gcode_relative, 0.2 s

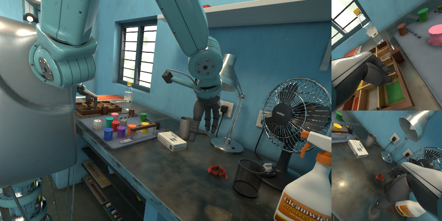R 302 -500 206, 0 0 -100, 100 0 0, 96, tips 15 -12 123, 21 106 124, 4 106 125. L 459 336 36, -1 -16 -99, -100 -7 2, 0, tips 12 -39 124, 21 -51 125, 4 -55 125. Base. Camera -135 -672 376, 79 56 -25, 60 -79 13

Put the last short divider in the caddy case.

T2 M100 (thumb) -2.0 11.0 3.0
T2 M100 (index) 1.0 -7.0 2.0
T2 M100 (middle) 0.0 -4.0 1.0
